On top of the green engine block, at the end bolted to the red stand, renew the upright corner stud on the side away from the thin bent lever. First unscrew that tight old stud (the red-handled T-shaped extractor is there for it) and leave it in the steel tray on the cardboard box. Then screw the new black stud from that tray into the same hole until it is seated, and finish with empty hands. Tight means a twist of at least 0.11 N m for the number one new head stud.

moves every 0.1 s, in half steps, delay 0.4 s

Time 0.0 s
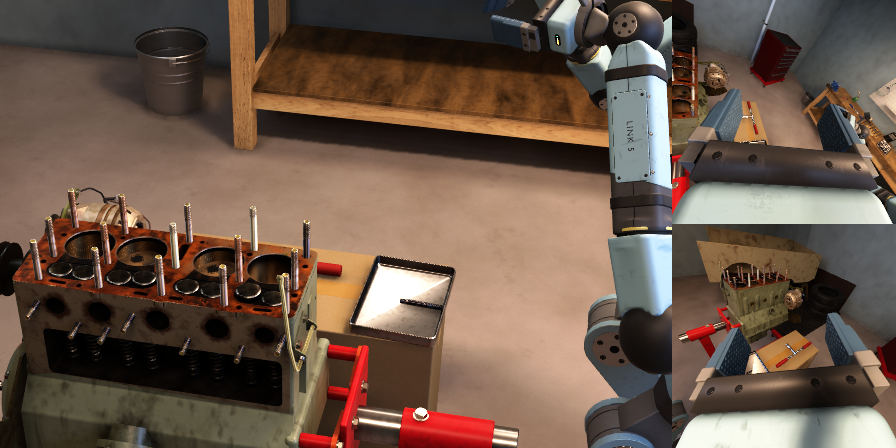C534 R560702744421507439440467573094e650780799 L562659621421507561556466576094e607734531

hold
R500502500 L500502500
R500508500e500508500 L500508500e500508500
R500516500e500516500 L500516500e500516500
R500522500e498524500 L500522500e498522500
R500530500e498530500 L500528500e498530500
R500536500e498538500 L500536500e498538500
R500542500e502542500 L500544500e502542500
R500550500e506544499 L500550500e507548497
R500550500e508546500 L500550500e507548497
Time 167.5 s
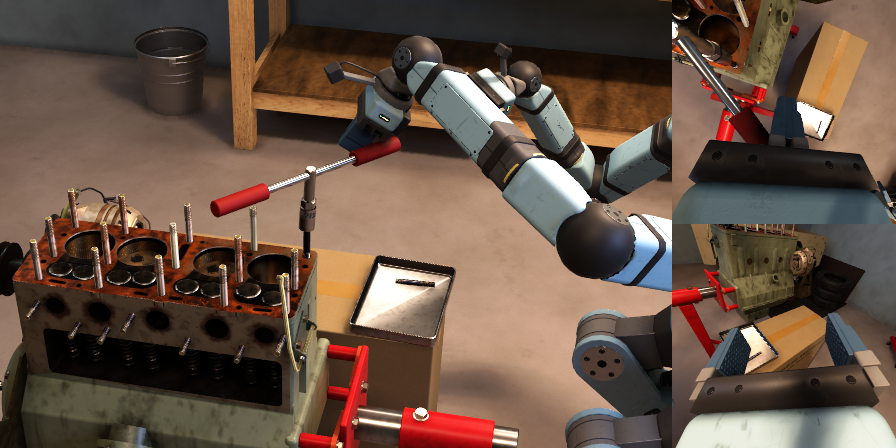C534 R560766745421507439440467573094e650844799 L511728631446584501502500600000e592718552

L451502356500498500500e532534456
L417502371499498504500e505522485
L390502392499496506500e481508512
L369502424498496508500e457496540
L372496460498496508500e444488559
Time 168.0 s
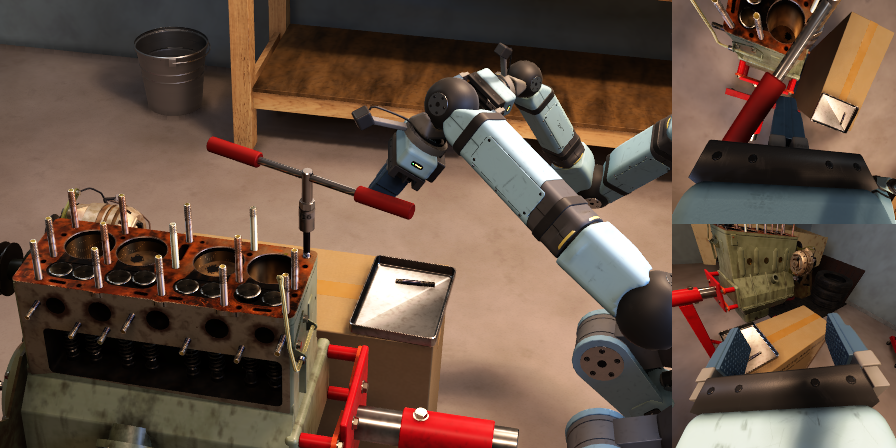C534 R560766745421507439440467573094e650844799 L514729596447585502503499600000e606729532

L435464498499498506500
L503430531
L528428578
L518448616
L494478640e464462572
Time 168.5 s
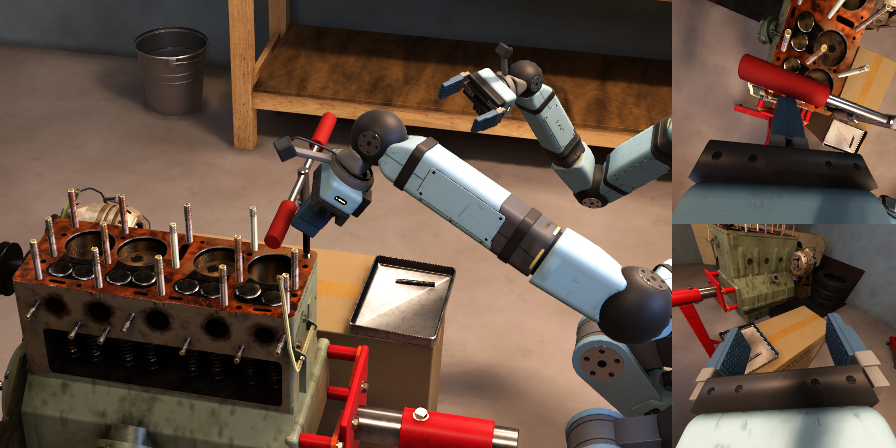C534 R560766744421507439440467573094e650844799 L487726580444583501502499600000e597727541

R498502500 L481492645e459466585
L472498647e454472600
L465506644
L466526630
L471542604
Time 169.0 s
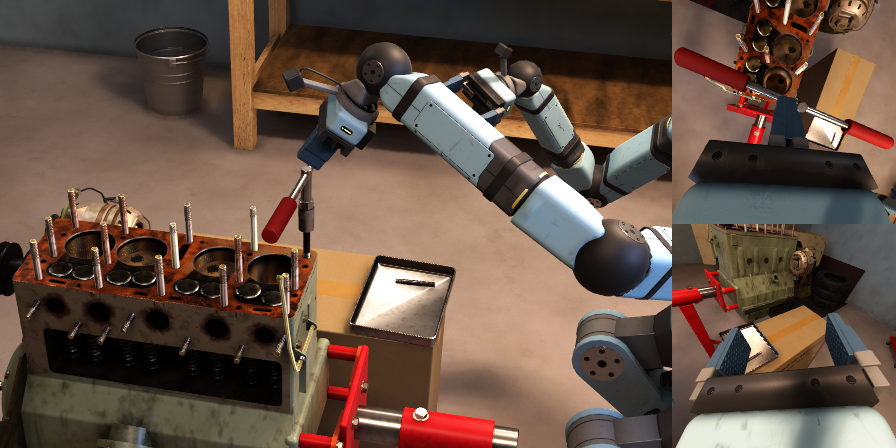C534 R560766744421507439440467573094e650844799 L489715611443582501502500600000e590717557

L487556559
L510558521
L551538499
L590514493501500496500
L617500472500500492500e545490418
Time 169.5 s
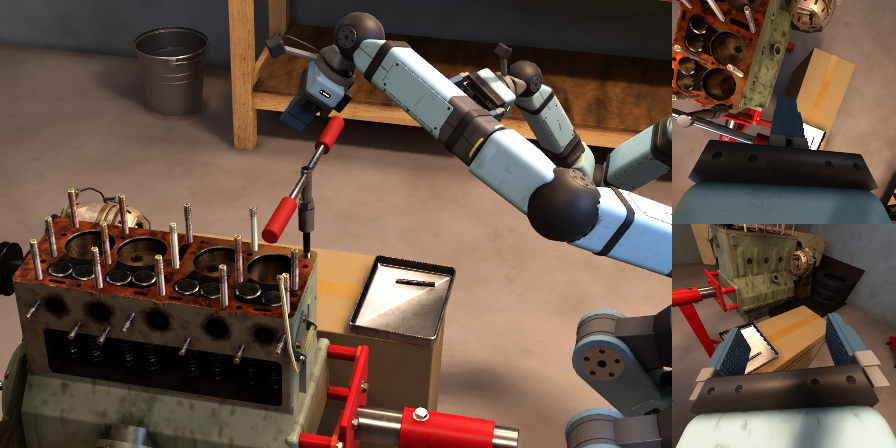C534 R560766745421507439440467573094e650844799 L482723642443582501502500600000e580717579

L623500445500500492500e556496402
L615502413502500492500e563512389
L596504386501500494500e568526386
L563504362e570536393
L528504351499500496500e565542408
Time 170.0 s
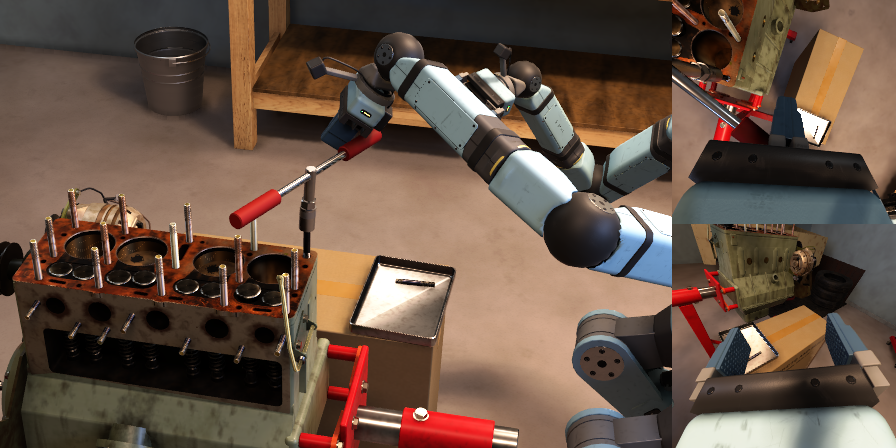C534 R560767745421507439440467573094e650844799 L505728637445584501502500600000e588717559

L488502350e550542431
L452502354500498500500e533534454
L418502368499496504500
L390502386499496506500
L368502420499496506500
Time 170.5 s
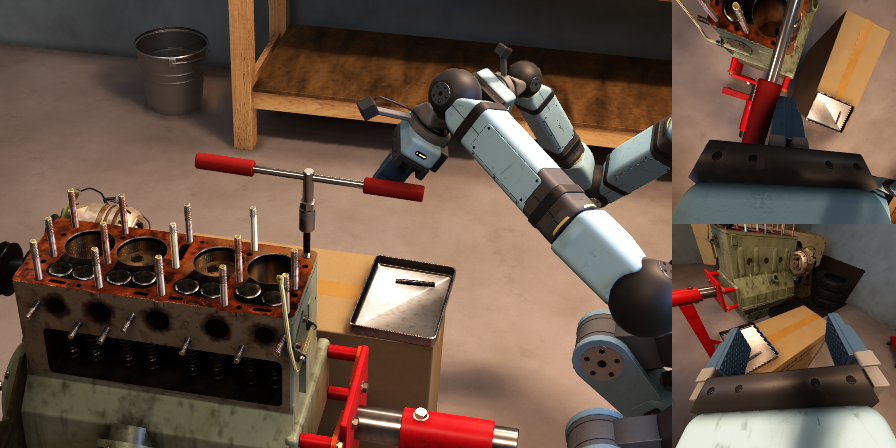C534 R560766745421507439440467573094e650844799 L517729603447585502503500600000e605727534

L367502451498496508500
L411502475498496508500
L464502496
hold
L493498503
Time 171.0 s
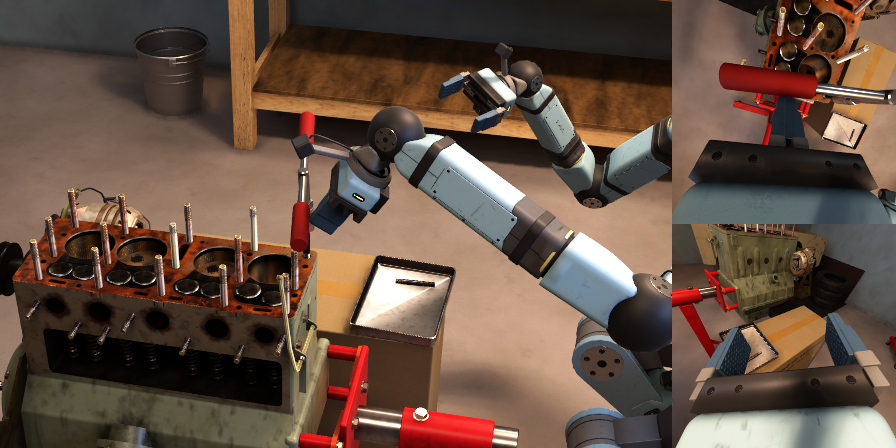C534 R560766744421507439440466573094e650844799 L489729579444583502503499600000e598729539

hold
L495496503
L515464518e505480505
L533432538e508464512
L532426581e495458532
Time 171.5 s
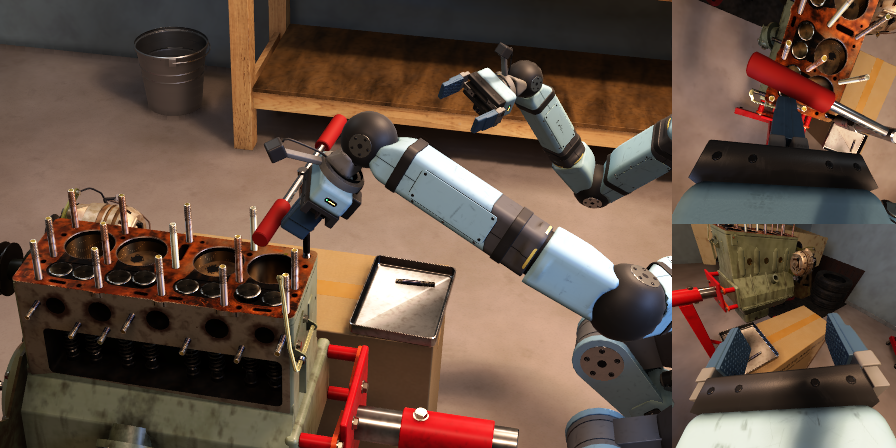C534 R560766744421507439441466573094e650844799 L486729579443582501501500600000e596729540

L518448616e478458553
L494476638
L481492643
L470500647
L462506645
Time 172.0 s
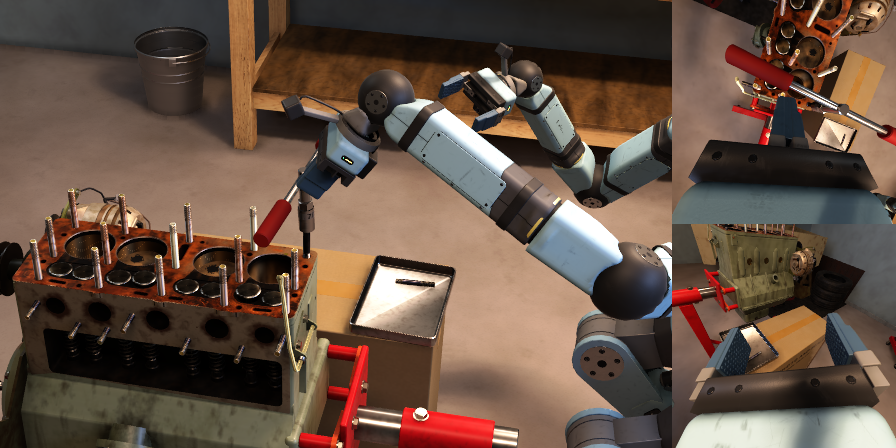C534 R560766744421507439441466573094e650844799 L491716595442582501502500600000e595720547

L464524629
L471542604
L487556559e483512529
L507558522e499514485
L551538501500500498500e515506452
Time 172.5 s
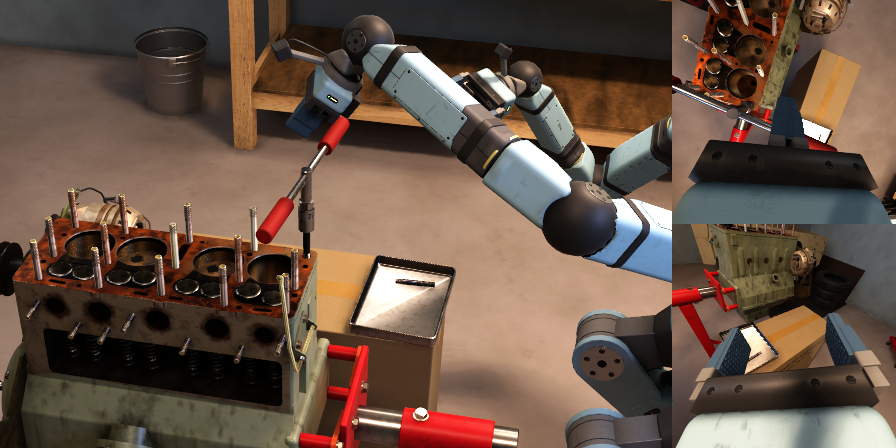C534 R560766745421507439441467573094e650844799 L483717634443582501501500600000e582715574

L592514493501500496500e529496433
L617500472501500494500e543494413
L625502445500500492500e553502399
L615504413500500492500e563512389
L598504386499500494500
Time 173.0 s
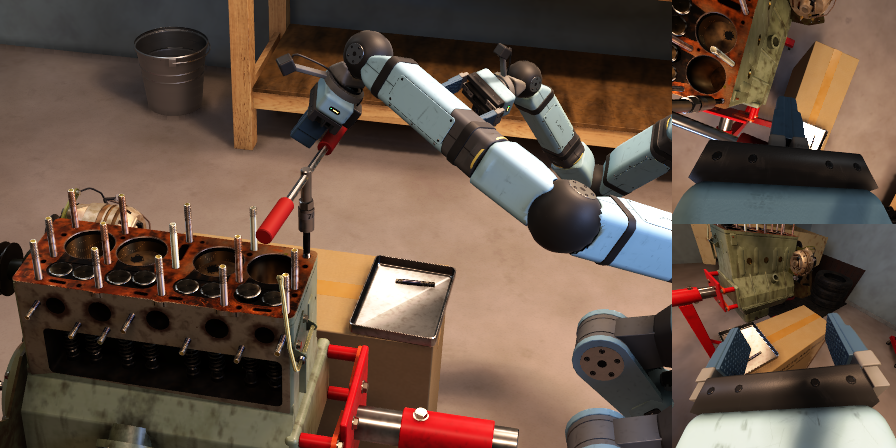C534 R560766745421507439440467573094e650844799 L492728642443582501501500600000e583717570

L565504363
L531504349501500496500
L490502348e553540428
L452502352500498500500e535532452
L419502366500496502500e510522482
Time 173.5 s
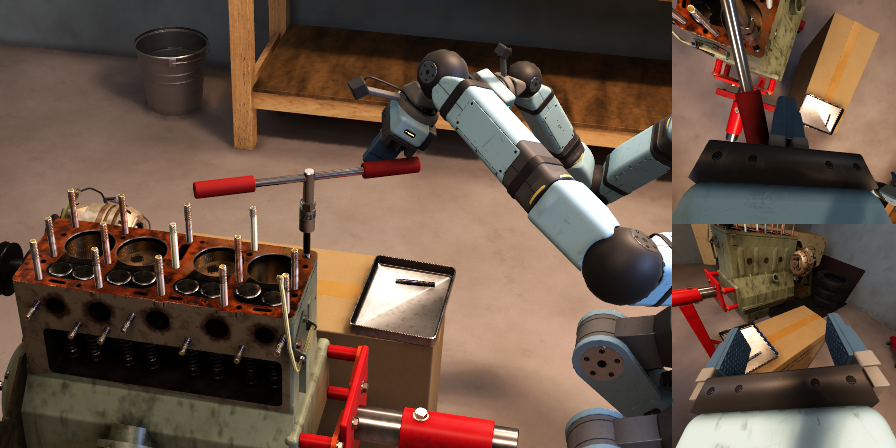C534 R560766745421507439440467573094e650844799 L518729618447585501502500600000e599722542

L391502382499496506500e484510509
L369500414498496508500e459498538
L370492447498494510500e444490557
L434460486e468476544
L503426531499498506500
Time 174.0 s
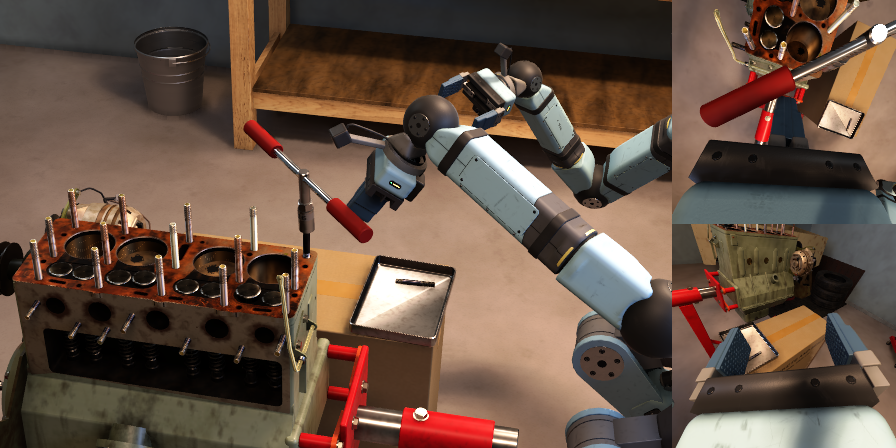C534 R560766745421507439440467573094e650844799 L503730586446584503504499600000e604730533

L527424582
L515450618
L493478638
L479492643e456466589
L470500647e453470602
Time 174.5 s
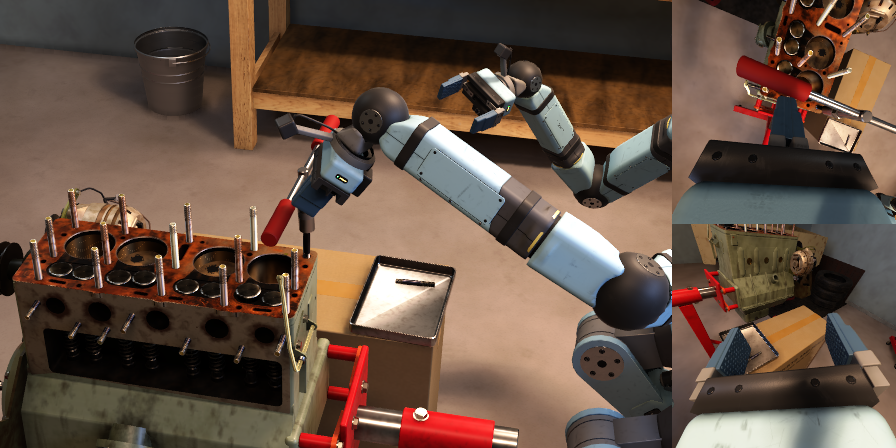C534 R560766745421507439441466573094e650844799 L491718588443582502502500600000e597723544

L462506645e451478612
L462524629
L468540601
L485554558
L507558522
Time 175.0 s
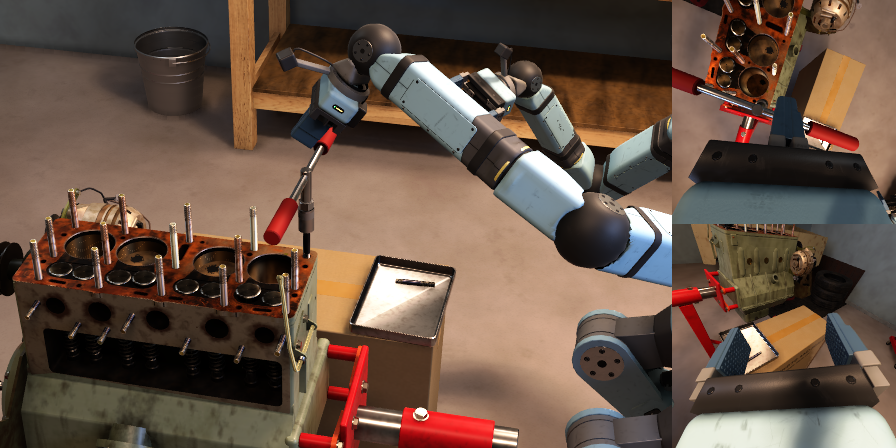C534 R560766744421507439441467573094e650844799 L485716627443582501502500600000e584715569

L551540501500500498500
L592514493501500496500
L618500475501500494500
L626502448500500492500e557496400
L619504413500500492500
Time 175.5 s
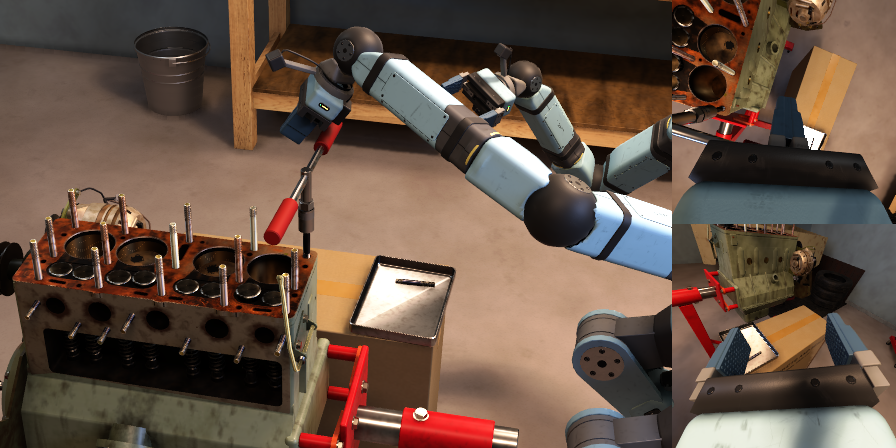C534 R560766744421507439440467573094e650844799 L485729642443582501501500600000e581718574

L604504388499500494500
L569504363
L531504349e568540404
L490502346
L455502349
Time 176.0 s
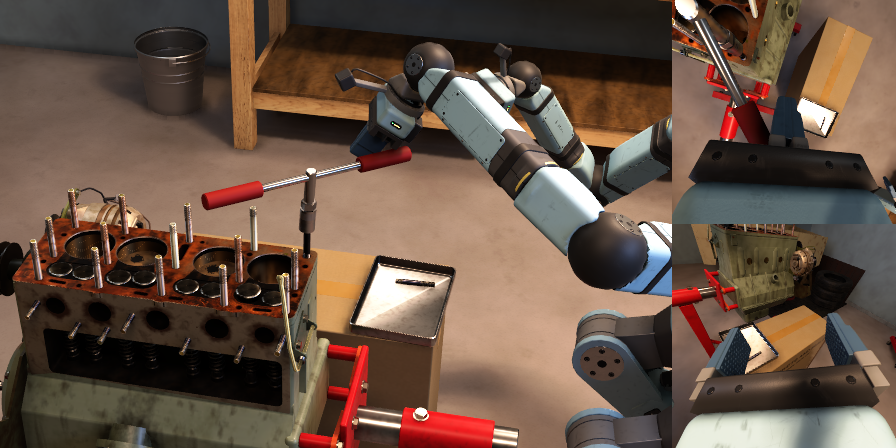C534 R560767745421507439440467573094e650844799 L515729626446584501502500600000e596720547

L418504359500496502500
L389504380499494504500
L368502412498494508500e461496537
R498500498 L369496445498494510500e449484556
L432466485e470474545
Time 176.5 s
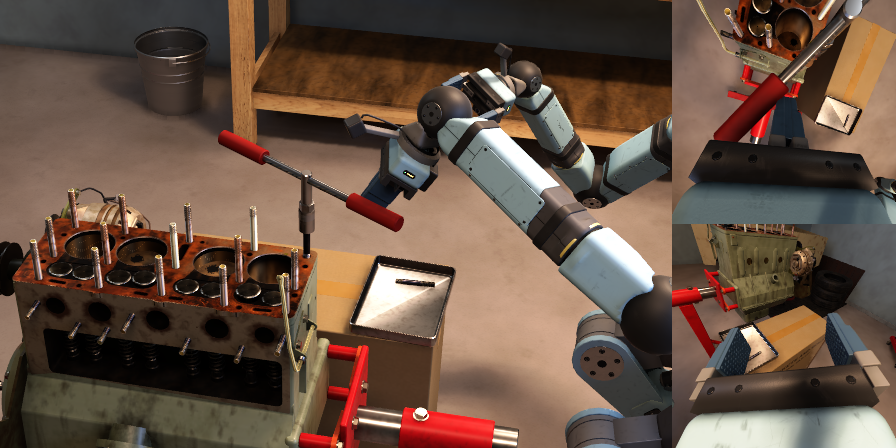C534 R560766745421507439440467573094e650844799 L509730591446584503504499600000e606729532

L499434531
L521430580499498504500
R502500500 L515448618
L495476636
R498502500 L479492643e457466587
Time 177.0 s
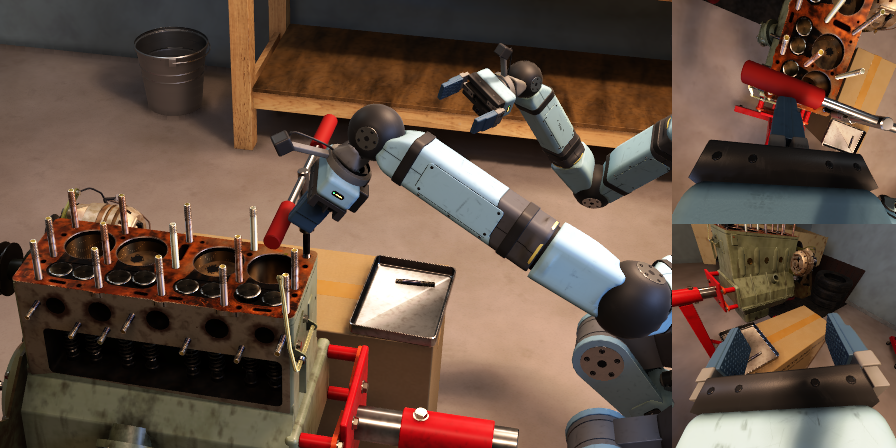C534 R560766744421507439440467573094e650844799 L489722583443582501502500600000e598725541

L466500646e453470602
L460504645
L460524628
L467542603
R500498498 L483556558
